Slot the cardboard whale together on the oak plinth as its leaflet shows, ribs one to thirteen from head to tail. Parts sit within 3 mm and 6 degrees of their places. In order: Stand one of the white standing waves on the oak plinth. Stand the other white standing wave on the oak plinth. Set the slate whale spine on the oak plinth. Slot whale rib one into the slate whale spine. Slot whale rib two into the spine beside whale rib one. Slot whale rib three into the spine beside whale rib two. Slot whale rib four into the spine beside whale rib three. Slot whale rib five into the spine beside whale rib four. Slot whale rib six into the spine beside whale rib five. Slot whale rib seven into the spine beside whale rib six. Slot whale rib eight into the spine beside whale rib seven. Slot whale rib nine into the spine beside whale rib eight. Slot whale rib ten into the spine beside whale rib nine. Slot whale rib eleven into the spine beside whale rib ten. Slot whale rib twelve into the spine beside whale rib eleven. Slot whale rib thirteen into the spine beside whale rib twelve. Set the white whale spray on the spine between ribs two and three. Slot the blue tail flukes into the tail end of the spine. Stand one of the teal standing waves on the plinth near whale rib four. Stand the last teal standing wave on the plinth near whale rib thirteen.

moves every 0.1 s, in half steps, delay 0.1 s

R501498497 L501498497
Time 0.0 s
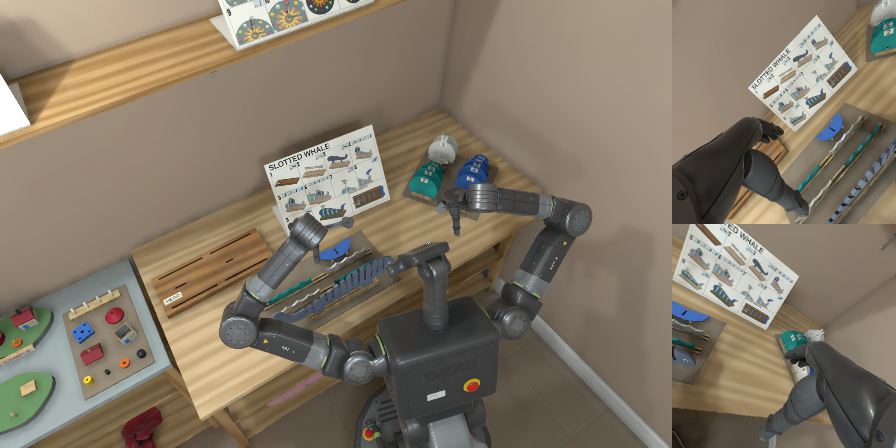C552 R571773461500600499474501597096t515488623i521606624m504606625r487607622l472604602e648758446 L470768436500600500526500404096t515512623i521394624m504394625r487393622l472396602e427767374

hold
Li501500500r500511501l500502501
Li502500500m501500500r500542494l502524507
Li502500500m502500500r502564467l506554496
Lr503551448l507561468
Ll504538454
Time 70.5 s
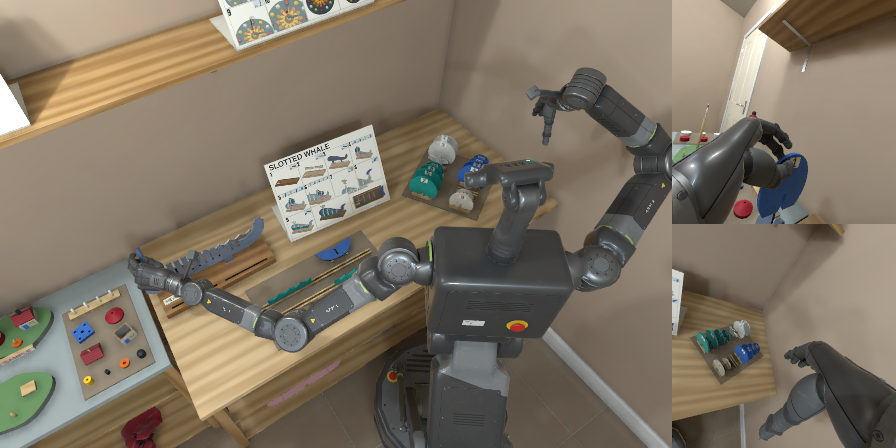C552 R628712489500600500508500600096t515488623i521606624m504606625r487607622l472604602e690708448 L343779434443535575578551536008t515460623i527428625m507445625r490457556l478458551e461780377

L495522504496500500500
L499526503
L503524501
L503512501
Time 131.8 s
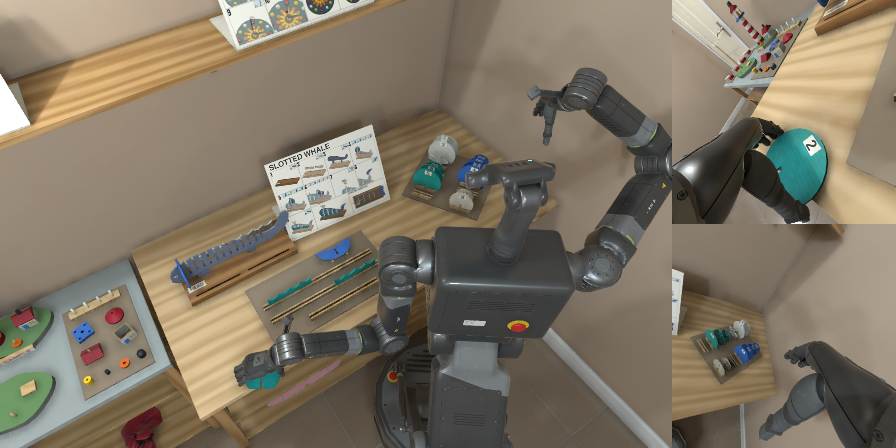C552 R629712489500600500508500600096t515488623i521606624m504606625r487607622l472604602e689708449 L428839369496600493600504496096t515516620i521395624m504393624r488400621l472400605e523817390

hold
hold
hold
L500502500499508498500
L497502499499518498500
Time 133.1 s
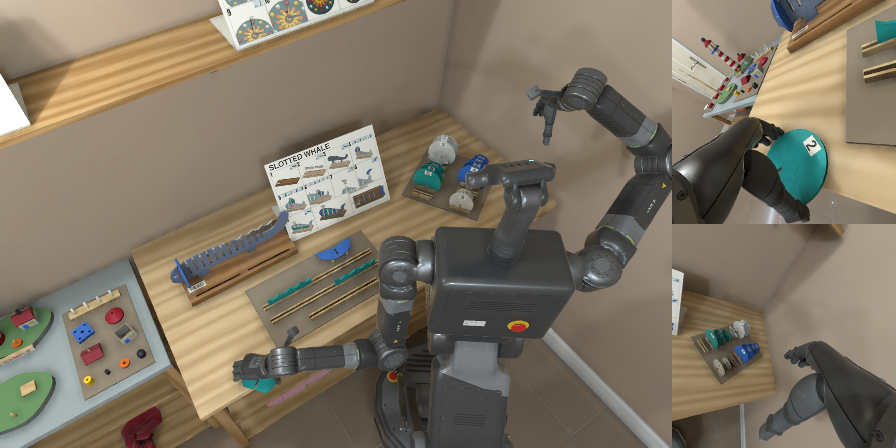C552 R629712489500600500508500600096t515488623i521606624m504606625r487607622l472604602e689708449 L426838368494600494593503464096t515517620i521397625m503394625r488400621l472400605e521815377

L496502501501532497500e482488470
L494502502499532498500
L496502501499532498500
L496502500499534498500
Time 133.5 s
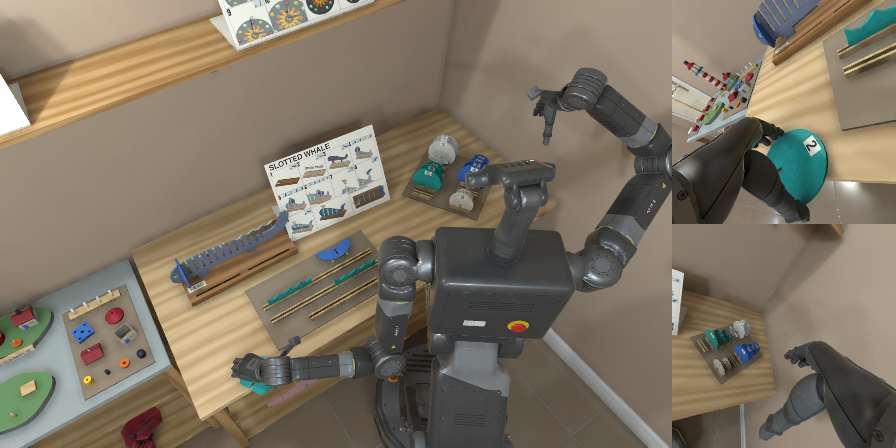C552 R629712489500600500508500600096t515488623i521606624m504606625r487607622l472604602e689708449 L425838368493600496582504443096t515517620i521397625m504394625r488400621l472400605e518812369

L496502500499534498500
L496502500499534498500
L496502501499534498500
L496502501499534498500
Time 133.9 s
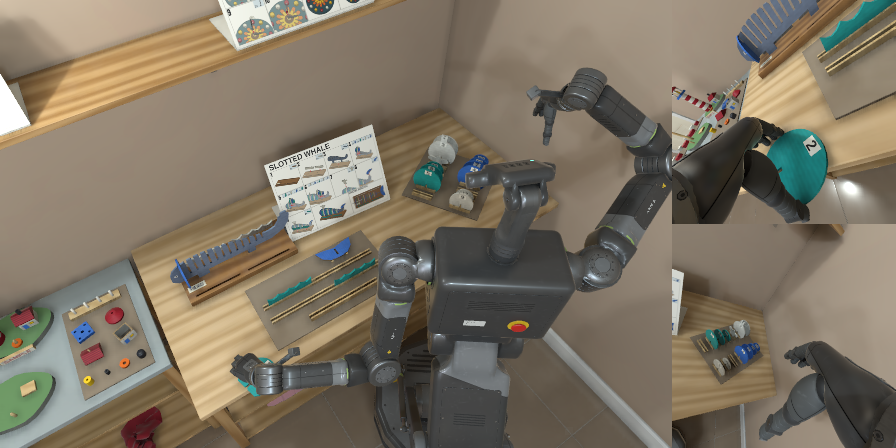C552 R629712489500600500508500600096t515488623i521606624m504606625r487607622l472604602e689708449 L424838368492600498569504428096t515517620i521397625m503394625r488400621l472400605e515809365

L498502501499534498500
L497502499499534498500e472484483
L497502499499534498500
L498502501499532498500
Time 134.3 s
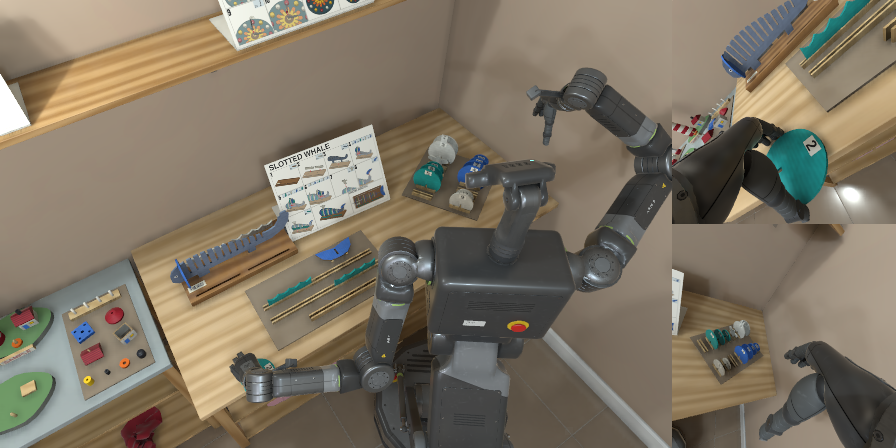C552 R629712489500600500508500600096t515488623i521606624m504606625r487607622l472604602e689708449 L423838367492600500549504413096t515517620i521397625m503393625r488400621l472400605e508805360

L498502501497532499500
L498502501497532499500
L497502499497532499500
L497502499499530498500
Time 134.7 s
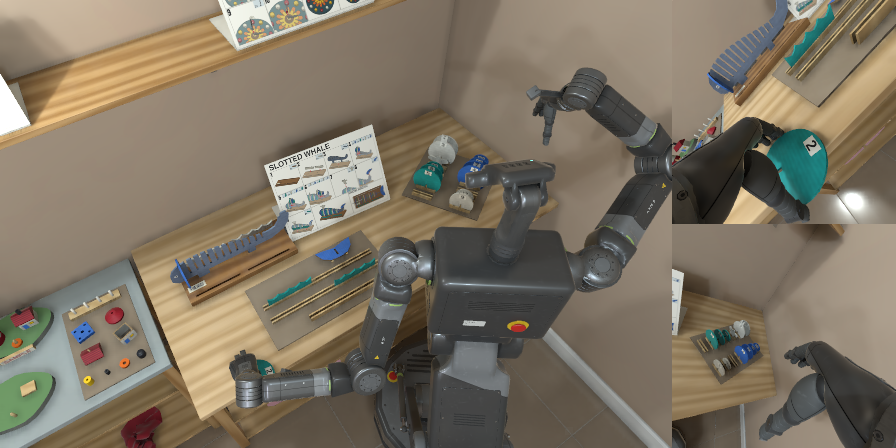C552 R629712489500600500508500600096t515488623i521606624m504606625r487607622l472604602e689708449 L422838367492600501530504405096t515517620i521397625m503393625r488400621l472400605e503802356

L499502498499530498500
L500502500497530499500
L500502500497528499500
L500502500498528501500
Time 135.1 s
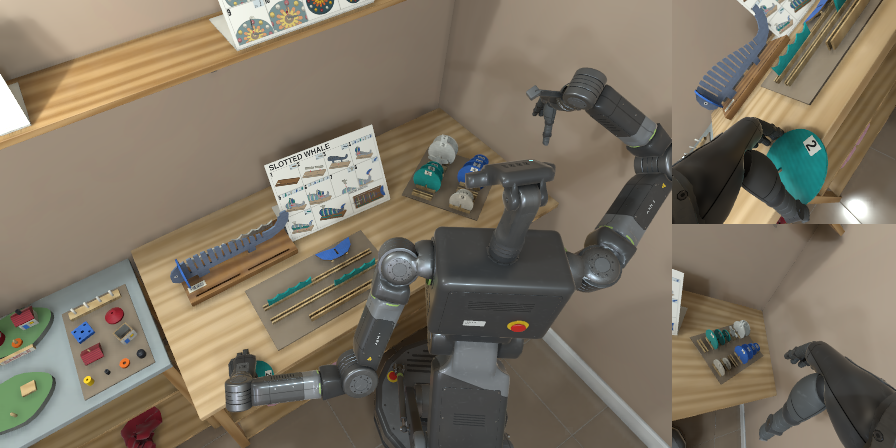C552 R628712489500600500508500600096t515488623i521606624m504606625r487607622l472604602e689708449 L422838367493600503511504401096t515517620i521397625m503393625r488400621l472400605e498798354

L500502500497526499500
L500500500497524499500
L500502500497516499500
hold
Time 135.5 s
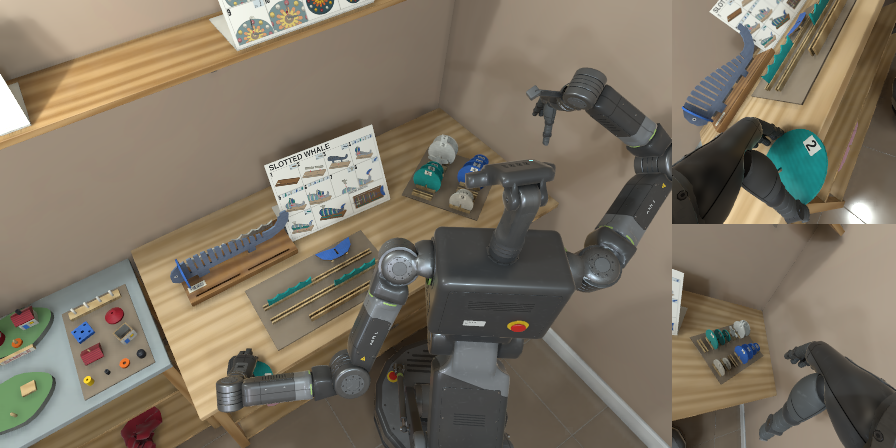C552 R628712489500600500508500600096t515488623i521606624m504606625r487607622l472604602e689708449 L421838367493600504495504400096t515517620i521397625m503393625r488400621l472400605e494795353

hold
hold
L501500502t499499500i500501500m501500500
L501498502500500500500t501500500i500499500m500501500
Lt500501500m500499500r500499500l500499499
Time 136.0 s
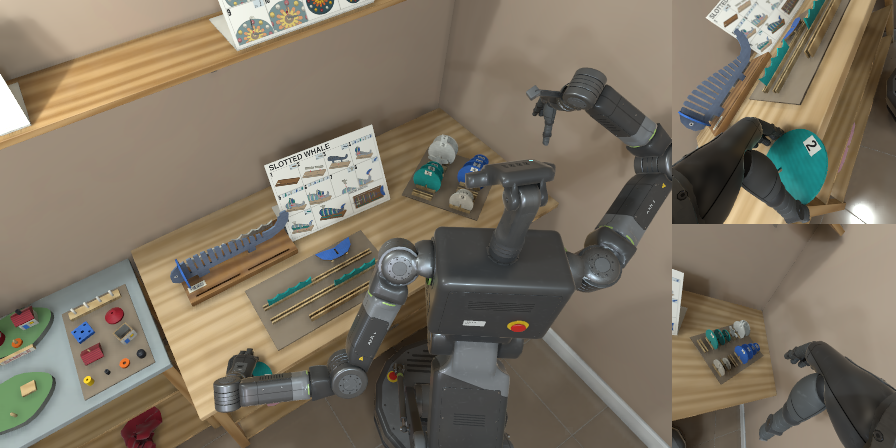C552 R628712489500600500508500600096t515488623i521606624m504606625r487607622l472604602e689708449 L421838367493600504493504400096t515517620i521397625m504393625r488400621l472400605e493795353

Lt500501499i500498499m500498499r500498500l500498499
Lt500502498i500497499m500496498r500497500l500497498
L501496502t500503498i500496498m500496498r500496500l500496498
L501492502t501506496i500487493m500492495r500490497l500492495
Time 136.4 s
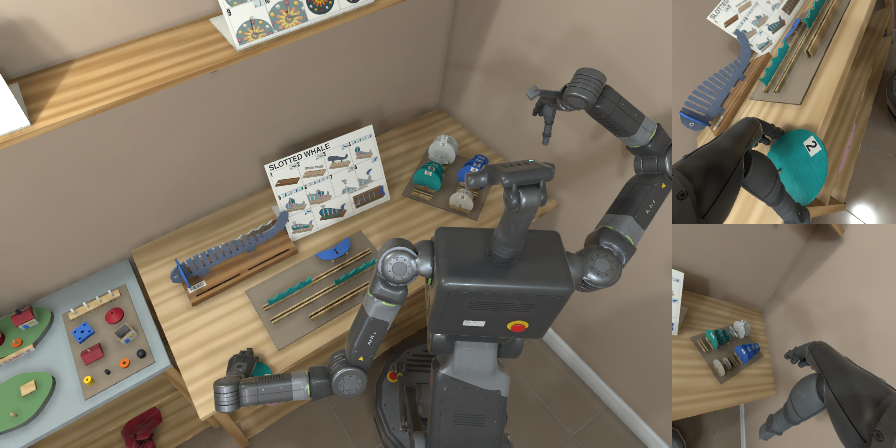C552 R628712489500600500508500600096t515488623i521606624m504606625r487607622l472604602e689708449 L421839367493600505493504400096t515520618i521395625m504390623r488397621l472397603e493795353

L501484502t499504498i500486492r500488495l500491494
L501474502t500501499i500488493r500489495l500493495
L503466501t500498501i500492495l500496497e501484480
L503458501l500498498e499480475
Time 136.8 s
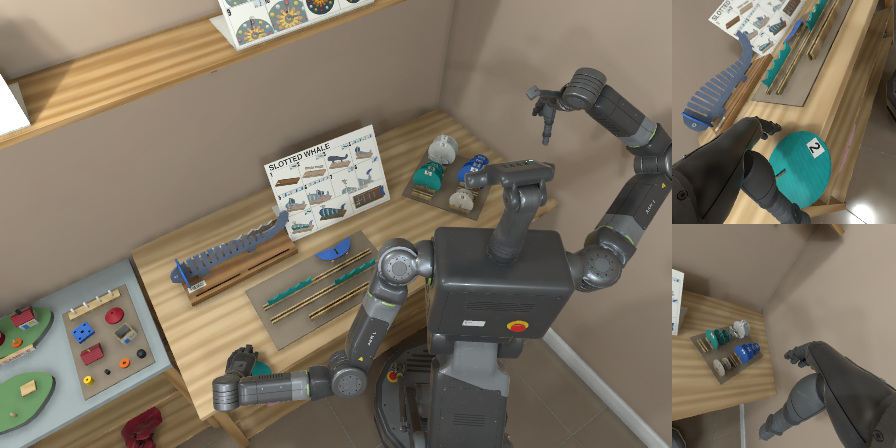C552 R628712489500600500508500600096t515488623i521606624m504606625r487607622l472604602e689708449 L421835367493600504493504400096t515524616i521386620m504384619r488384617l471388597e493794352

L503454501e499484481
L501458502l500499499
L501466502
L501480502
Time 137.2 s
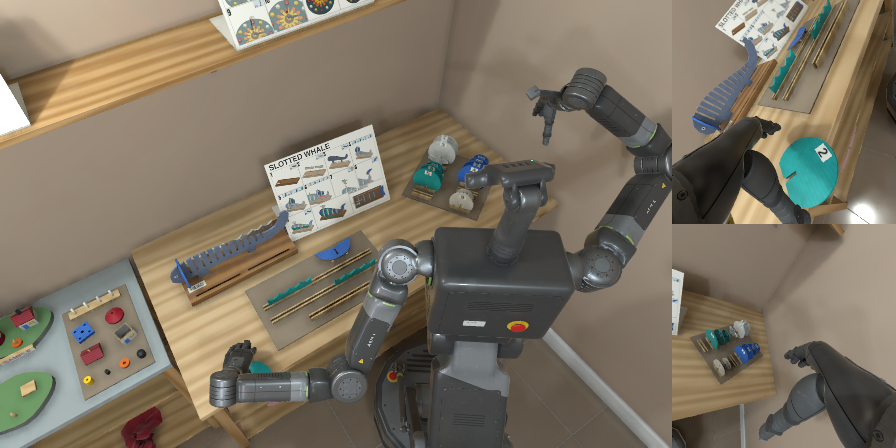C552 R628712489500600500508500600096t515488623i521606624m504606625r487607622l472604602e689708449 L421828367493600504493504400096t515522617i521385620m504383619r488383616l471387595e493791349

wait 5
L503498501
hold
hold
L503496501i501497497
Lt500498502i501500500m501502502r500508502l501501501
Lt500495504i502505502m502505503r500541501l502520510
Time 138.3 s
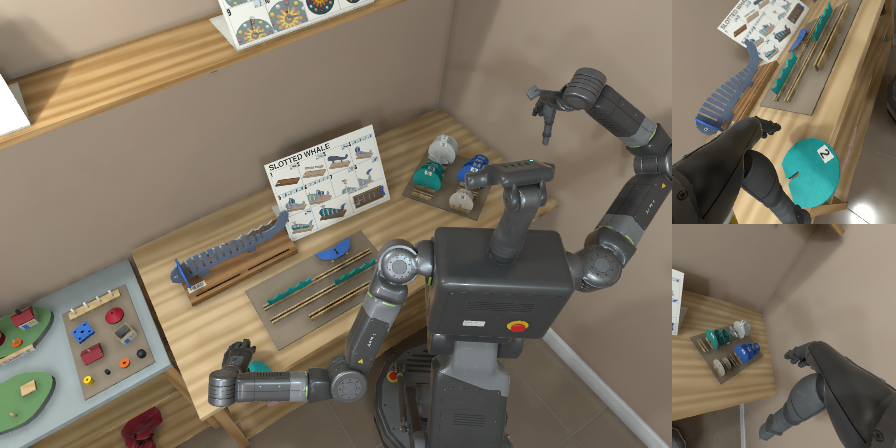C552 R628712489500600500508500600096t515488623i521606624m504606625r487607622l472604602e689708449 L421826367493600505493504400096t515522617i521385620m504383619r488383616l471387595e493791348

Lt500491505i502508504m502508505r501567480l505555506
Lt500492504i502506503m502508505r502564456l507570479
Lr502535455l505551455
Ll502519462
